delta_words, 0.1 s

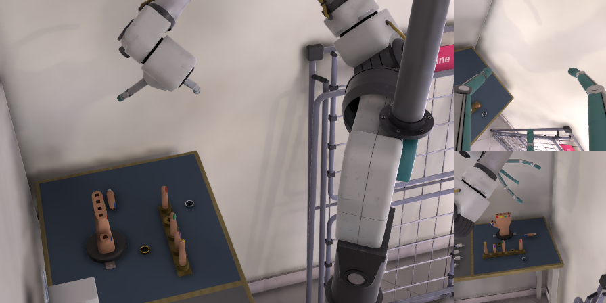R -153 936 1271, -18 62 76, 79 -37 48, 175, tips 0 -96 200, 83 48 200, -83 48 200. Base. Camera 1357, 0 68 73, 100 0 0

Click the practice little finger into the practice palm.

R near 1 tipaway 0 B511489553
